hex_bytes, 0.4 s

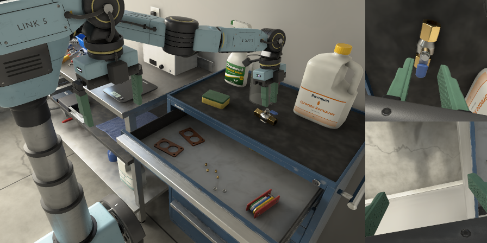R -139 307 479, 0 100 0, 71 0 71, 110. L 310 474 805, 14 98 -16, 80 -2 60, 34. Camera 1517, 1 58 82, 100 -2 0

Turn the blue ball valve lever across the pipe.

8008008008008008000006FB7EB95B8077FF81CB07
